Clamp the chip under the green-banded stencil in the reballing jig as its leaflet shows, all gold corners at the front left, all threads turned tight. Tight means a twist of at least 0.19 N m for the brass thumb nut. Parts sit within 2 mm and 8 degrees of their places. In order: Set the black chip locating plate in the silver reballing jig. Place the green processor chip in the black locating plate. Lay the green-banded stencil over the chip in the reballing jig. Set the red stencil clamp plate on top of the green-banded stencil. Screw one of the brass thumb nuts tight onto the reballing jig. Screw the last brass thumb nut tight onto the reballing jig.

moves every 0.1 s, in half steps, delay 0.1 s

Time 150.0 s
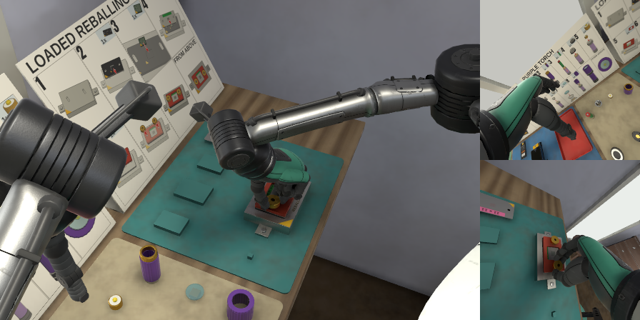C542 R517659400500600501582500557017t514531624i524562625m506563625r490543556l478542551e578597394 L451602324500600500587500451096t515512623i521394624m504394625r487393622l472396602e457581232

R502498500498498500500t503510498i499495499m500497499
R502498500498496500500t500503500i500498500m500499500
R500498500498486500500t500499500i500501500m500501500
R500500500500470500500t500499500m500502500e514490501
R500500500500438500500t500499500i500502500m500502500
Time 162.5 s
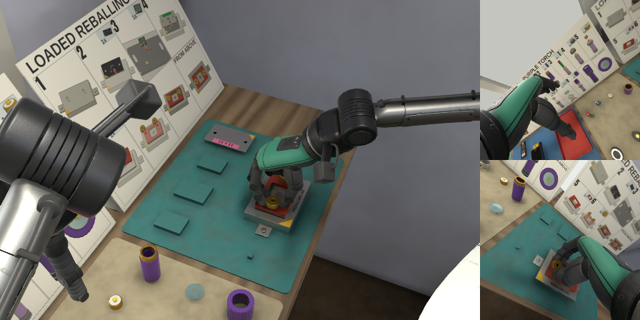C542 R518659401501600500414501551017t515530624i524563625m506562626r490542557l479541551e622595383 L452602324500600500587500451096t515512623i521394624m504394625r487393622l472396602e457581232

R498500498502590500500
R498500498500590500500
R500500498500590498500
R500500498500590498500
R498500498502590498500
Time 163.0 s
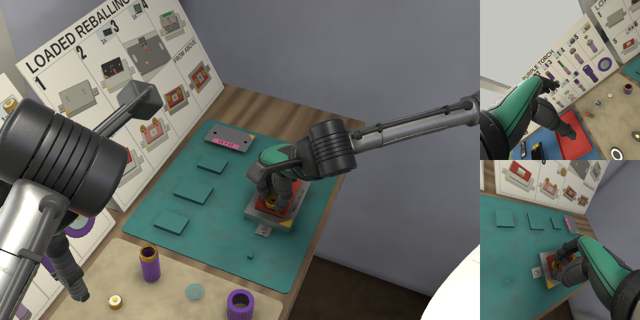C542 R518659401500600500476500597017t514530624i524562625m506562625r490543556l478542551e605595391 L452602324500600500587500451096t515512623i521394624m504394625r487393622l472396602e457581232

R498498498500584498500
R498498498500554498500
R500498498500522498500
R500498498
hold
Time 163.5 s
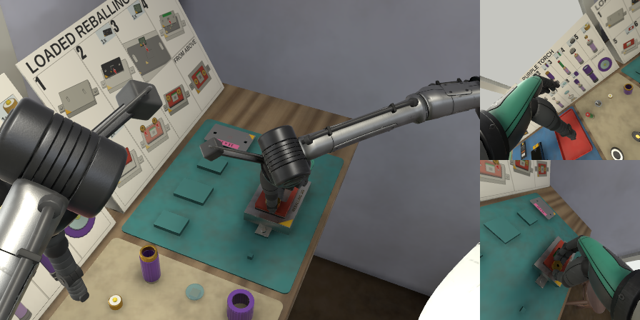C542 R518659400500600501523500597017t513530624i524562625m506562625r490543556l478542551e594595393 L452602324500600500587500451096t515512623i521394624m504394625r487393622l472396602e457581232

R500498498500500498500
hold
R500498500500512500500t505519494i498490497m500490496l500500501e488494503
R498498500500532500500t505522493i498489496m500489495
R498498500500546500500t505523492i498488496m500488495
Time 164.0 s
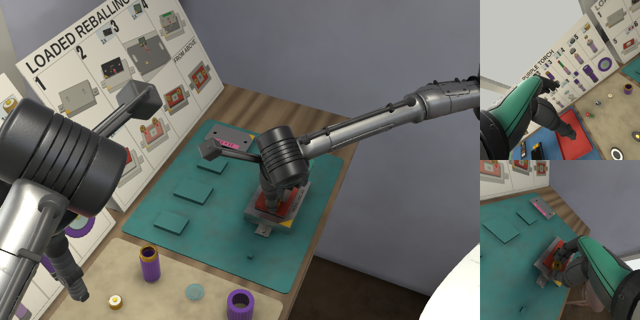C542 R518659400500600501528499596017t513530624i524562625m506562625r490543556l478542551e590595394 L452602324500600500587500451096t515512623i521394624m504394625r487393622l472396602e457582233

R498498500500548500500i498488496
R498498500500536500500t506523492l501500500
R498498500500520500500m499487495
hold
hold
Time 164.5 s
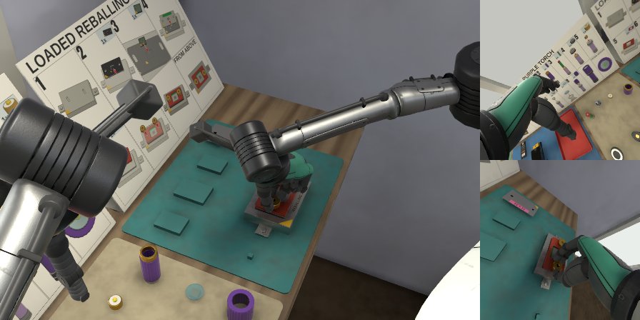C542 R517659400500600501555499583016t512531624i524561625m507562626r490543556l478542551e584595394 L452602324500600500587500451096t515512623i521394624m504394625r487393622l472396602e457582233

R500498500500498500500t506518495i498491497m499490496
R500498500500496500500t502506499i499497499m500496499
R500500498500486500500t500499500i500501500m500501500
R498500498500470500500t500499500
R500500498500442500500t500498500i500502500m500502500
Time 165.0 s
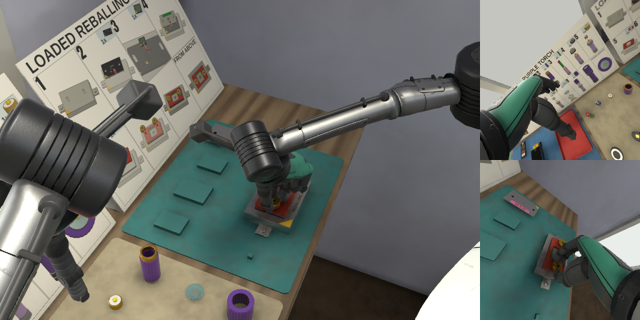C542 R517659400501600501549499587019t512529624i524563625m507564626r490543556l478542551e587595394 L452602324500600500587500451096t515512623i521394624m504394625r487393622l472396602e457582233

R500500500498414500500t500498500i500502500m500502500
R502500498500400500500t501494500i500506500m500507499r500499501l500499501
R502498498500396500500t502494500i500507500r501497503l500500503
R502498498500396502500t503497500i500505500m500504499r500498506l500499503
R502498500500404502500r500499504l501498506
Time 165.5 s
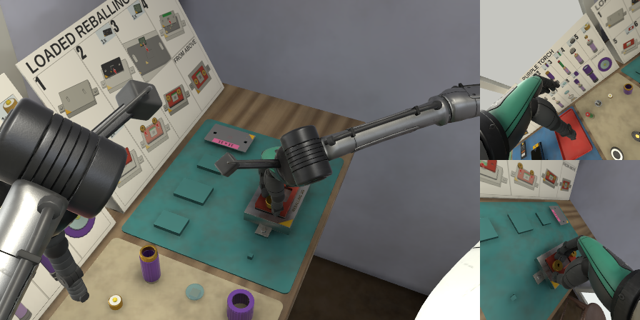C542 R517659400501600500473500596032t513523624i524569625m507571626r490541558l478541553e609596389 L452602324500600500587500451096t515512623i521394624m504394625r487393622l472396602e457582233

R502500500500438502500r500500503
R502500500500474502500r500500502l500500503
Rr500500502l500500502
Rr500500502
Rt501502500i500497500m500497500r500500503
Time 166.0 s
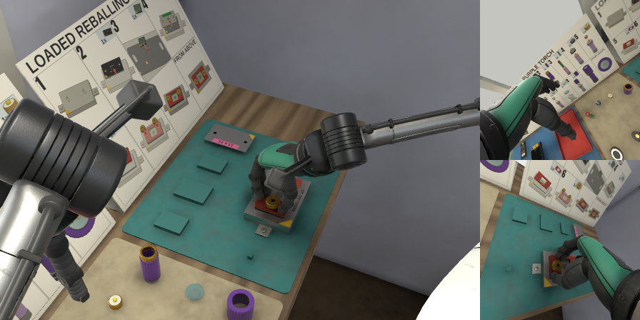C542 R518659400501600501440500580033t514523624i524570625m507571625r490540563l478539558e617596386 L451602324500600500587500451096t515512623i521394624m504394625r487393622l472396602e457582233

R502500500t501507500i500491500m500492500l501500501
R502500502500502500500t500511500i500489500m500488500
R502500500500504500500i500494500m500495500
Rt500498500
R500500500500502500500t502514495i498491497m499493496r500500499l500500499
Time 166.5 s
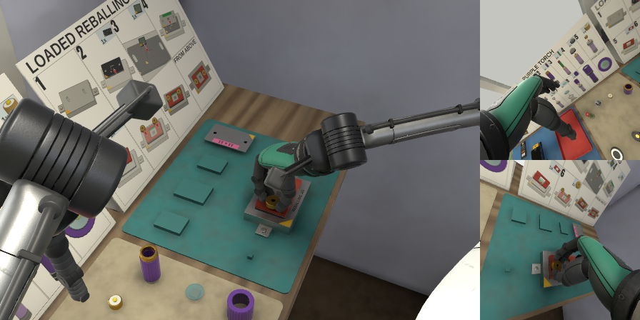C542 R518659401500600501441500581019t515530625i525563626m507564626r490540566l479539560e617596386 L452602324500600500587500451096t515512623i521394624m504394625r487393622l472396602e457582233

R500502500500502500500t504530487i497483493m499484492r500500497l500500497
Rt505541479i496478490m498479489
R502500500500506500500r500500497
R500498500500518500500i495478491m500481491r500500497l501501498
R498498502500530500500t505539480i494476490m504487494l501501498
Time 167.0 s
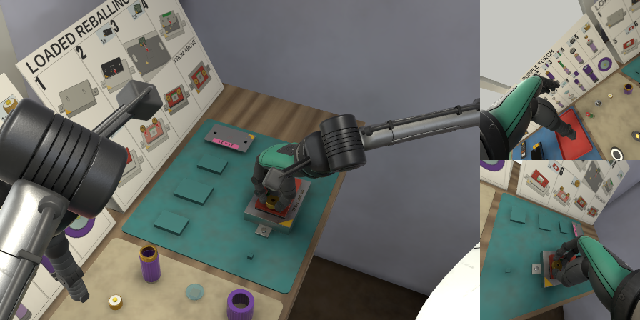C542 R518659400500600501445500583011t515533623i526562625m501556622r490540562l479539557e615596387 L452602324500600500587500451096t515512623i521394624m504394625r487393622l472396602e457582233

R498498502500536500500t505538480r500500497l501501498
R496498502500536500500t505536482m503487493r500501497l500500498
R496498500500534500500t504534484i500476490m502489494l500500498
R496498498500532500500t504532486i502476491m501491496r500501497l500500498e465494516
R494498498500522500500t504530487i501477491m500491496l500501498
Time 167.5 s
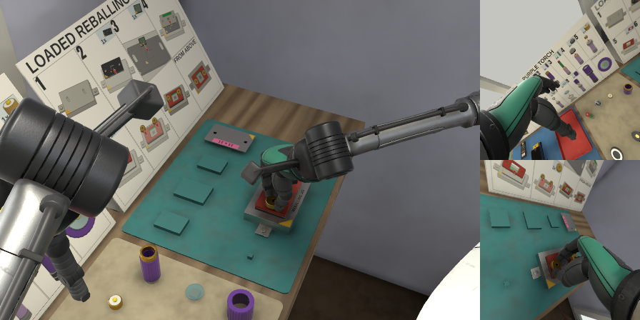C542 R519659401501600501472500596014t514532623i521564626m506558624r490541558l479540553e608596390 L452602324500600500587500451096t515512623i521394624m504394625r487393622l472396602e457581233

Rt504528488i499479492m499491496r500501498
Rt505526489i498481493m500492496l500501499
Rt505525490i497482493r499502499l500501499
R498500500500500500500t505524491m500493497
hold
hold
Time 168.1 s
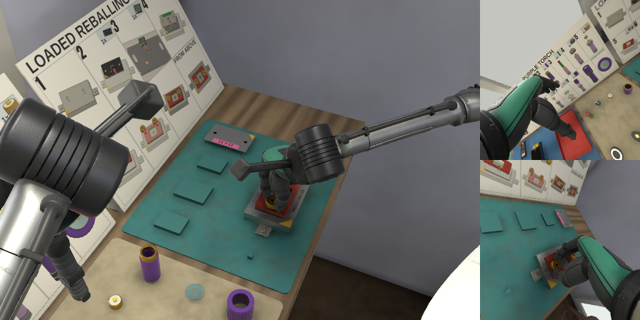C542 R519659401501600501479499598015t513531623i524562626m506559624r490543556l478542551e606595390 L452602324500600500587500451096t515512623i521394624m504394625r487393622l472396602e457581232

hold
R500500500500500500500
Rt506525491
hold
hold
R500500500
hold
Rt507525490m500494498
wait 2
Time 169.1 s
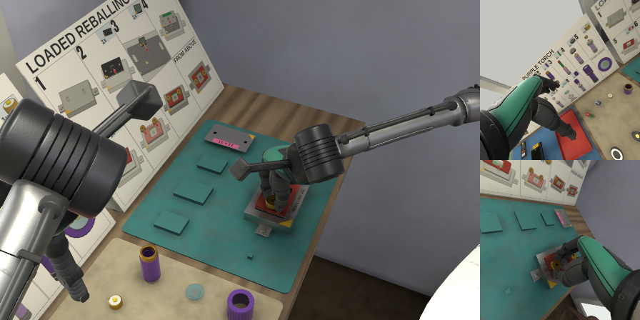C542 R519659401501600501479499598015t514531624i524562626m506559624r490543556l478542551e606595390 L452602324500600500587500451096t515512623i521394624m504394625r487393622l472396602e457581232

R496500500500498500500t503514496i498490497m500497499
R494498498498494502500t500501500i500499500m500499500
R494498498498484502500t500499500i500501500m500501500
R496500498500470502500t500499500i500502500m500501500
R496500496500444500500t500499500i500502500m500502500
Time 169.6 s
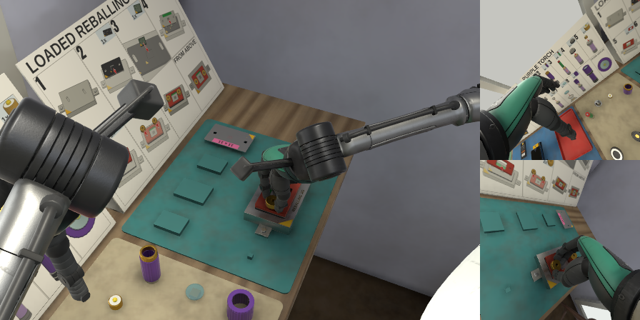C542 R518659401501600500472500596019t513529624i525564626m506560625r490543556l478542551e609595389 L452602325500600500587500451096t515512623i521394624m504394625r487393622l472396602e457581232

R498500496500422500500t500498500i500503500m500502500
R500500498500410502500t501493500i500506500m500508500r500499502l500499501
R502500498500412502500t501494500i499505499m500508499r500498506l501498505
R502498500500442502500t501497500m500508499r500499505l500499503
Rt501500500m500503500r500499503l501498505
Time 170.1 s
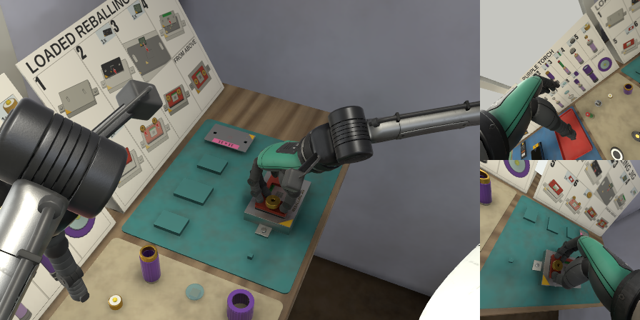C542 R518659400501600501418500557032t514523624i524570626m506570625r490541559l478540554e622595383 L452602324500600500587500451096t515512623i521394624m504394625r487393622l472396602e457581232

Rm500500501r501498504l501499504
hold
Rt501503500i500498500r500500504l500500503
Rt500508500i500492500m500494500
R500498500t500511500i500489500m500488500l500500501
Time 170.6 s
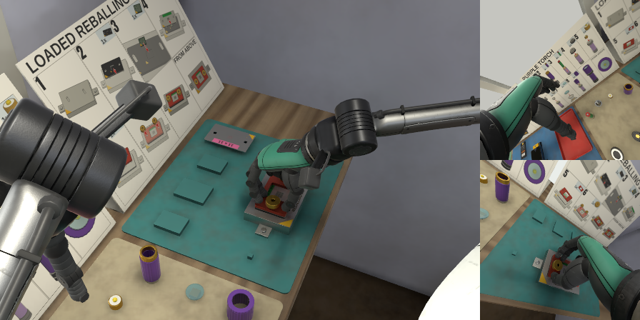C542 R518659400500600500416500554031t515525624i524569625m506571625r490540565l479539559e622595383 L452602324500600500587500451096t515512623i521394624m504394625r487393622l472396602e457581232

R500498500500502500500t500503499i500499499m500497499
R500498500500504500500t502515495i499494498m500493497r500500498l501500498
Rt504529488i498487495m499488494r500500497
Rt505535484i498483494m499484493l501500497
R500498500500502500500r500500497
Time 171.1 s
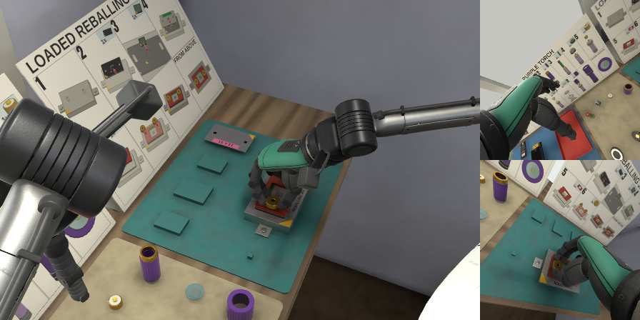C542 R518659400500600500417500555016t515532623i524563625m506564624r490540564l479539558e622595383 L452602324500600500587500451096t515512623i521394624m504394625r487393622l472396602e457581232

R498498500500506500500t505536482i497482493m500483492r500500497l501500497
R498498500500518500500t505537481
R498498502500530500500t506539480i496480492m500481491r500500497l500500498
R498498502500536500500m499480491l500500498
R498498502500536500500
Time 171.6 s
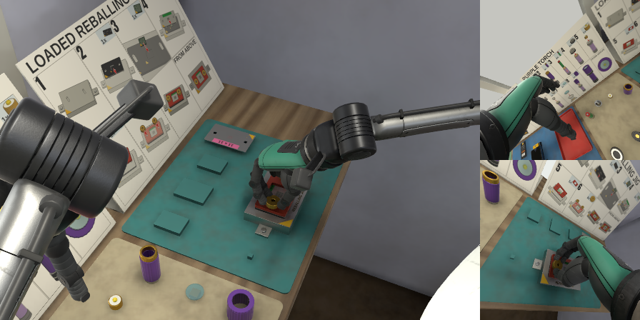C542 R518659400500600500426500567015t512532623i525561624m507564624r490540560l479539554e620595384 L452602324500600500587500451096t515512623i521394624m504394625r487393622l472396602e457581232

R500498502500536500500t510540479i496482493r500501498l500501498
R500498502500534500500
R500498502500522500500
Rt512539480i496481492m500482491r499501499l500501499
hold
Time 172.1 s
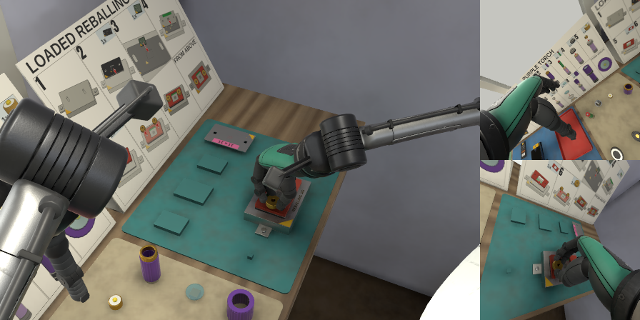C542 R518659400500600500444500583015t511533623i524561625m505563625r490541557l479540552e616595386 L452602324500600500587500451096t515512623i521394624m504394625r487393622l472396602e457581232

hold
R500498502500516500500t512538480r500501499l500501499
R500498502500526500500
R500498502502522498500
hold
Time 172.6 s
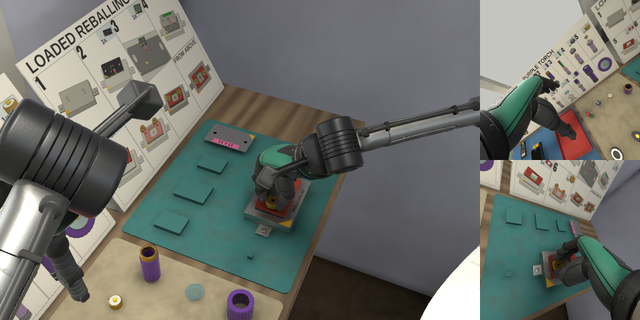C542 R518659400499600500453500588014t512533623i524562625m504562624r490542556l478542551e613595388 L452602324500600500587500451096t515512623i521394624m504394625r487393622l472396602e457581232

hold
Rt512538480m501484492r500501500
R500498504500504500500
R500498504500514500500
R500498504500524500500
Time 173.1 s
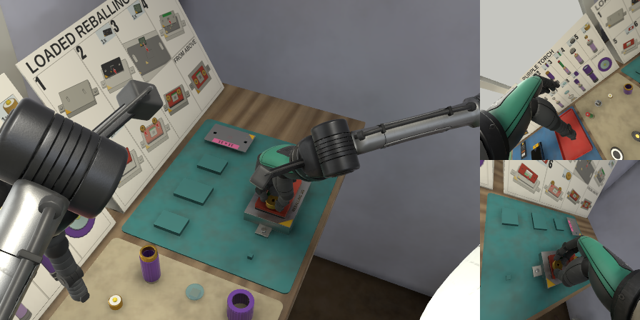C542 R518659400500600500456500590014t512533623i524562625m504562624r490543556l478542551e612595388 L452602324500600500587500451096t515512623i521394624m504394625r487393622l472396602e457581232

R500498502500522500500
hold
hold
hold
R500498504500508500500t513538480
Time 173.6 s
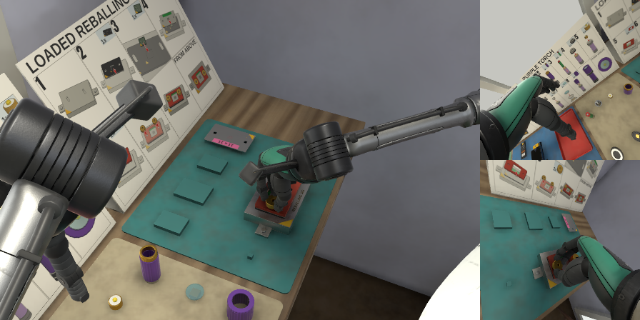C542 R518659400500600500466500594014t512533623i524562625m504562624r490543556l478542551e610595389 L452602324500600500587500451096t515512623i521394624m504394625r487393622l472396602e457581232

R500498504500516500500
hold
hold
hold
R500498502500510500500
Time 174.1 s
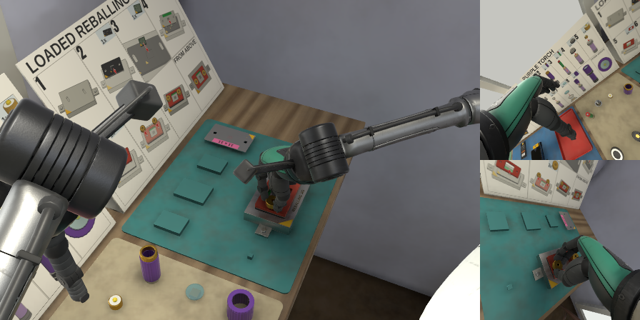C542 R518659400500600500472500596014t512533623i524562625m504562624r490543556l478542551e608596390 L452602324500600500587500451096t515512623i521394624m504394625r487393622l472396602e457581232

R500498504500518500500t514538480i496479491
hold
hold
R502498502t506537481i495482492
Rt494524488i496486495m501482492
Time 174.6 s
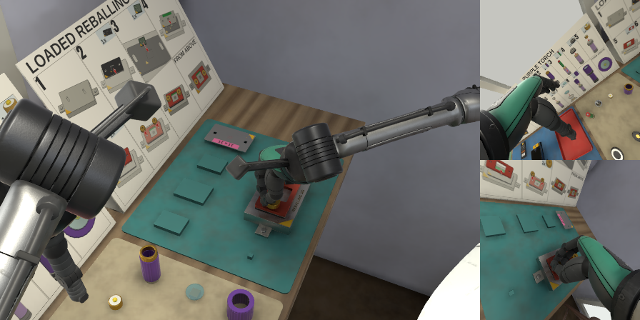C542 R517659401499600501479499598000t527552616i524557623m504558623r490543556l478542551e606596391 L451602325500600500587500451096t515512623i521394624m504394625r487393622l472396602e457581232

R505502492498504498500t493514493i497487495m501486494
R505502490498514498500t493513494m501488495
R503502490498524498500t493509496i498486495m501490496e473494510
R503504490498520498500t493505498i499488496m501492496
Rt492501500i499490497m501493497
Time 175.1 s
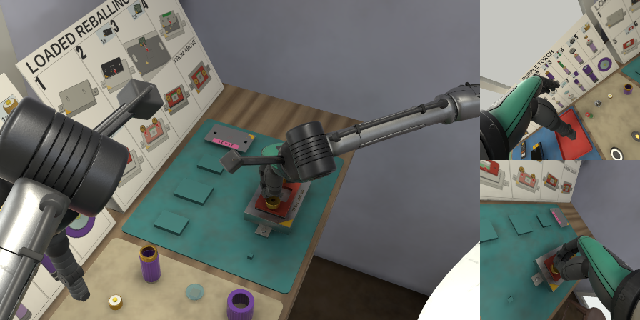C542 R517658402500600501492499600000t525553617i523559625m505557624r490543556l478542551e602595392 L451602325500600500587500451096t515512623i521394624m504394625r487393622l472396602e457581233

R503504490t492497502i499492498m501495498
Rt491494504i499493499m500496499
R500498498500500500500t491492504i499494498m500497499
hold
Rt492492503i499494498
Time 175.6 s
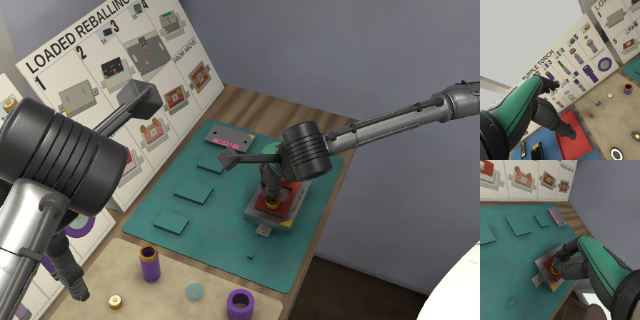C542 R517658402499600501492499600000t523551619i523559625m506556624r490543556l478542551e602595392 L451602324500600500587500451096t515512623i521394624m504394625r487393622l472396602e457581232

Rt492492504i500495499m500499500r500500501l501499501
Rr500499502l501499502
hold
Rt495495502m500497499
Rt496497501i499495498
R500500500500500500500r500501499l500500499
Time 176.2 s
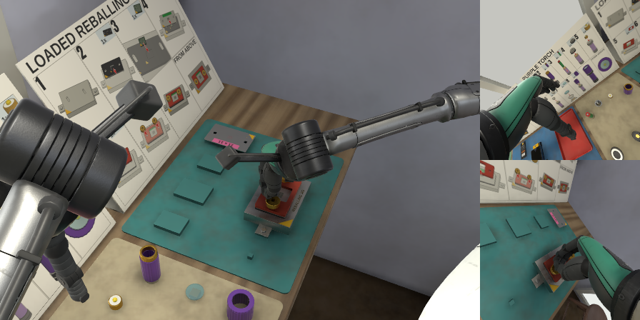C542 R517657402499600501492499600000t519548621i524557625m507556625r490542558l479541553e602595392 L452602324500600500587500451096t515512623i521394624m504394625r487393622l472396602e457581232

Rr500501498
Rl500501499
Rl500501499
hold
R500500500500500500500
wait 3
R505506492498498498500
R507512488498496498500t498492502i500502500m500503500r500499502l501499502
R507514488498494498500t497482503i500509500m500510500r500498507l501497504
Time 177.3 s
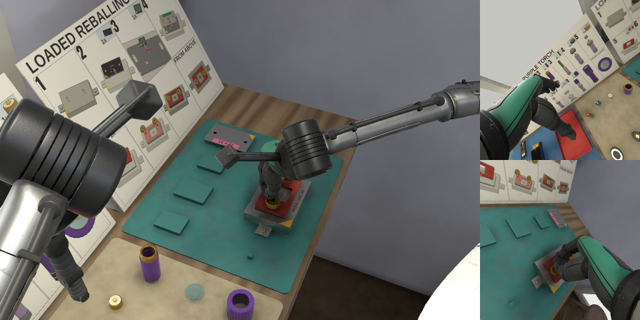C542 R517657402499600501492499600000t518547621i523557625m507557625r490543556l478542551e603595392 L452602324500600500587500451096t515512623i521394624m504394625r487393622l472396602e457581232

R505512492498492498500t497476504i501512500m500512500r500498508l501498507
R502512494498486498500t496472505i500510500m500512501
R502512494498474498500t496470506m500506501r500500504l500500503
R504514494498442498500t496470505l500500502
R506516494498410498500t496468505
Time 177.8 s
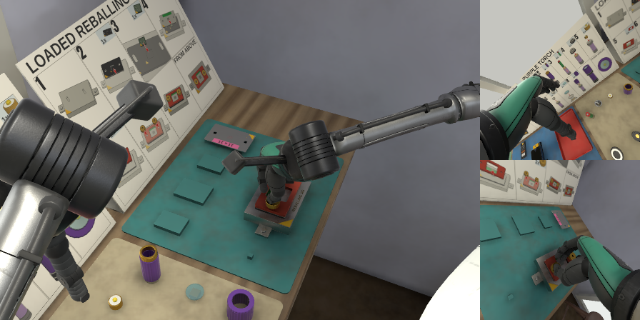C542 R517657401499600501477499597017t517538620i524570625m507571625r490540565l479540558e609595390 L452602324500600500587500451096t515512623i521394624m504394625r487393622l472396602e457581232

R509516493498394498500t495467504
R508518495500396498500t495468503
R502500502502428504500t500501500
R500498502502468504500t502514500
R500498502500492502500t502517500
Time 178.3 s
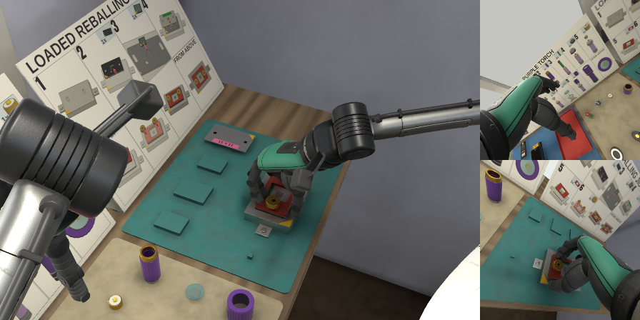C542 R518659400500600500417500555046t513510625i524570625m507571625r490541566l479539559e622595383 L452602324500600500587500451096t515512623i521394624m504394625r487393622l472396602e457581232

hold
R500498500
Rm500498500
Rt500507500i500494501m500492500
R500498500500502500500t500512500i500489501m500488500
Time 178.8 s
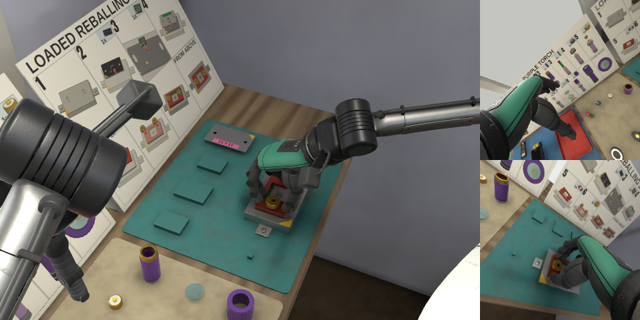C542 R518659401500600500416500554032t515523625i524570625m507570625r490541566l479539559e622595383 L452602324500600500587500451096t515512623i521394624m504394625r487393622l472396602e457581232

Rt500505499i500496500m500498499
R500500500500502500500t501514496i499494498m499494497r500500498l500500499
R500500498500502500500t503528488i498489494m499487493r500500497l500500497
R500498500500504500500t505540480i497481492m499480491
R500498500t506539480m499480490r500500497
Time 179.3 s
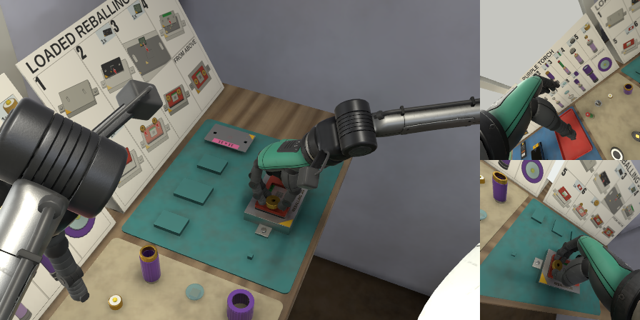C542 R518659400500600500417500556017t514532624i524563625m506563625r490541564l479540557e622595383 L452602324500600500587500451096t515512623i521394624m504394625r487393622l472396602e457581232

R500498500500504500500t506539480i497481492m498479490r500500497l501501498
R500498500500514500500m498479490l501501498
R498498502500528500500r500500497l501501498
R498496502500536500500t507538480i497479492m504485493l500500498
R498496500500536500500m502484492r500501497l500500498
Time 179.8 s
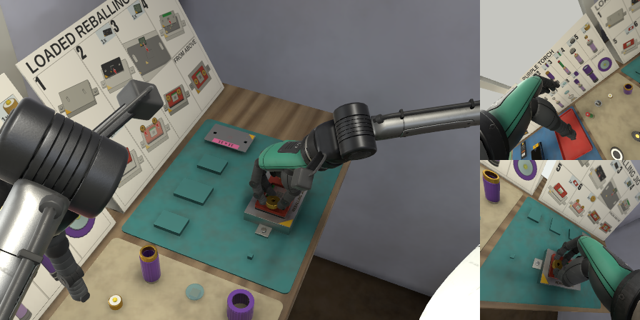C542 R518659401500600500425500566014t513532623i524563625m504560624r490541560l479541554e620595384 L452602324500600500587500451096t515512623i521394624m504394625r487393622l472396602e457581232

R496498498502536500500
R496498498502534500500t509537482i494482493m500484492r499501498l500501498
R496498498500524500500t510535483i494484493m499485492r499501498
Rt511533484i495485494m498485493
Rt512533485m498486493r500501499
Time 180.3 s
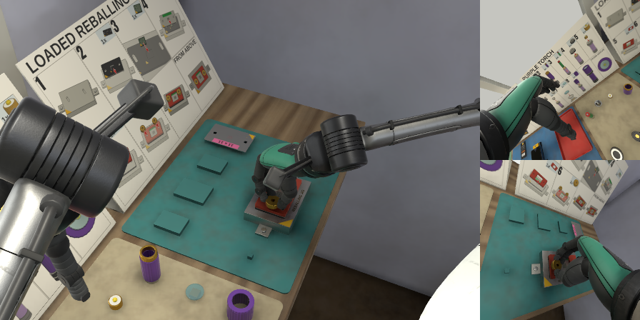C542 R518659401500600500445500584015t510532623i524562625m508561624r490542557l478541552e616595386 L452602324500600500587500451096t515512623i521394624m504394625r487393622l472396602e457581233

Rr500501499
R498498498500502500500
R498498498500512500500
R496498498500524500500t514533485
R496498498500522500500
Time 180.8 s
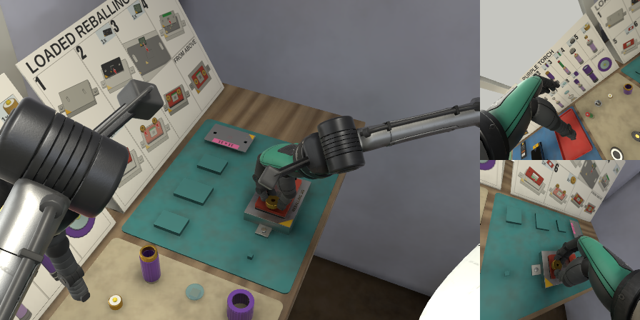C542 R518659401500600500452499588015t509532623i524562625m507561625r490543556l478541551e614595387 L452602324500600500587500451096t515512623i521394624m504394625r487393622l472396602e457581232

hold
Rt514534484m498484493
Rt513535483m498483492
hold
R498498500500508500500t513537482i497483493
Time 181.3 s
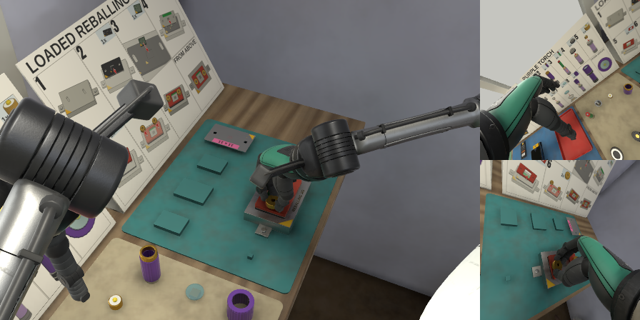C542 R518659400500600501456499590015t512532624i523562625m505562625r490543556l478541551e613595388 L452602324500600500587500451096t515512623i521394624m504394625r487393622l472396602e457581232

R498498500500514500500
R498498500500512500500
hold
hold
R500500500500500500500
hold
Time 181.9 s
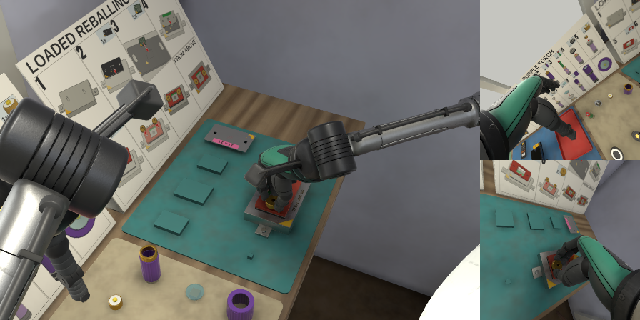C542 R518659400500600501461499592015t512532624i524562625m504561624r490543556l478541551e611595388 L452602324500600500587500451096t515512623i521394624m504394625r487393622l472396602e457581232

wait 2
Rt513535483m501485493
R498498500t507518494i498491497m501493497
Rt500499500i500501500m499500500
R498498500498500500500m499501500
Rt500499500i500502500m500501500
R498500500500498500500t501499500i500502500m500502500
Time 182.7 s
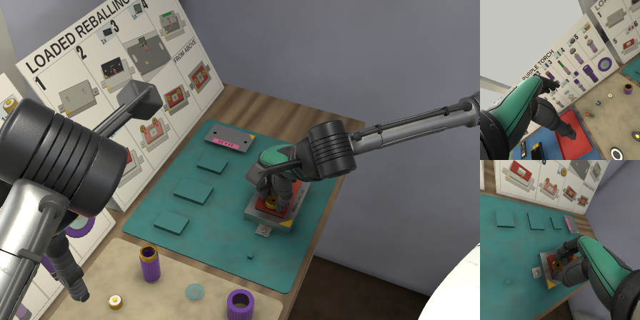C542 R518659400500600500461500592019t511529624i524565625m504563625r490543556l478541551e612595388 L452602324500600500587500451096t515512623i521394624m504394625r487393622l472396602e457581232

R500496500t501498500i500503500m500503500
R500482500500498500500t502490500i500509500m501510500r500499502l500499503
R502462502500496500500t503484500i500514500m502515500r500498506
R506442506500488500500t502483500i500518500m502518500r500499505l501497504
R511430515500476500500i500512500r500499503l501499504
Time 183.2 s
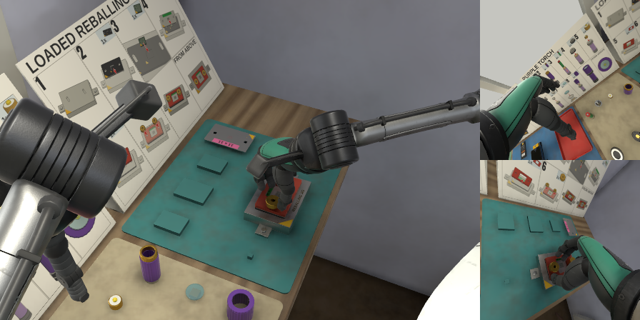C542 R518652401500600500457500590049t514515624i524579625m505578625r490541560l478540554e614595387 L451602324500600500587500451096t515512623i521394624m504394625r487393622l472396602e457581232

R518426529500460500500i500505500r500500502l500499504
R525430542500446500500r500500502
R533438552500440500500r500500502l500500502
R538446559502440500500r500500502l501500502
R540452563502440500500t501500500r500500502e530506478
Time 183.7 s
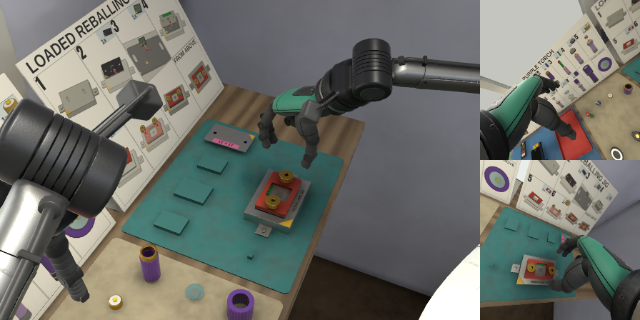C542 R525636412500600500422500562061t514509624i524584625m506585625r490541564l478539559e627594380 L452602324500600500587500451096t515512623i521394624m504394625r487393622l472396602e457581232

R540452565502440500500r500500502e509510493
R540454563500440500500
R538456561500442500500
R533462552500448500500
R527468544502456500500
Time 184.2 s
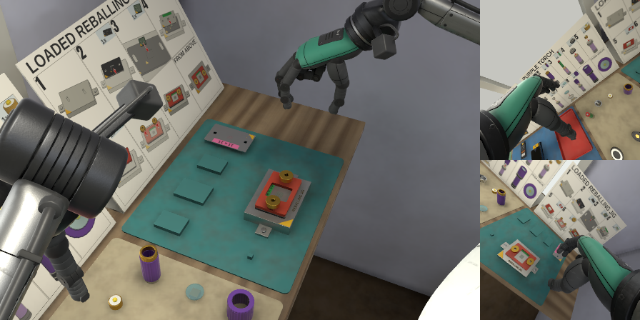C542 R534624427500600500401500517061t515509624i524584625m506585625r490541565l479539560e626595381 L452602324500600500587500451096t515512623i521394624m504394625r487393622l472396602e457581232

R522474534502468500500
R516480525500478500500
R509490513500488498500
hold
hold
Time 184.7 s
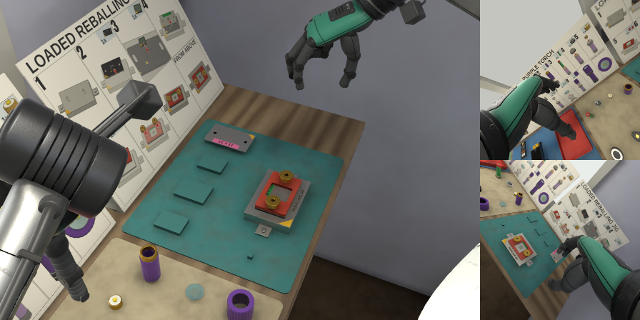C542 R538620433500600500400500499061t515509624i524584625m506585625r490541565l479539560e622594383 L452602324500600500587500451096t515512623i521394624m504394625r487393622l472396602e457581232

hold
hold
hold
hold
R500498500
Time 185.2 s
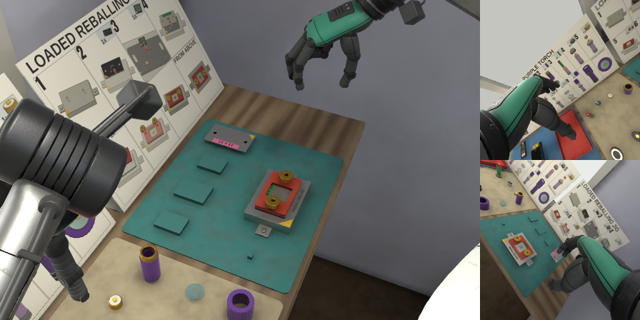C542 R537621433500600500400500499061t515509624i524584625m506585625r490541565l479539560e622594383 L452602324500600500587500451096t515512623i521394624m504394625r487393622l472396602e457581232

hold
hold
hold
hold
hold
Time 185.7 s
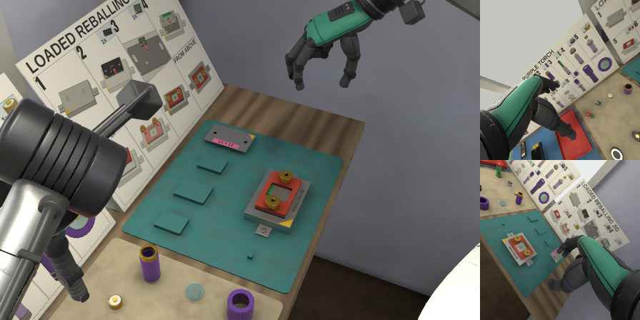C542 R537620433500600500400500499061t515509624i524584625m506585625r490541565l479539560e622594383 L452602324500600500587500451096t515512623i521394624m504394625r487393622l472396602e457581232

done
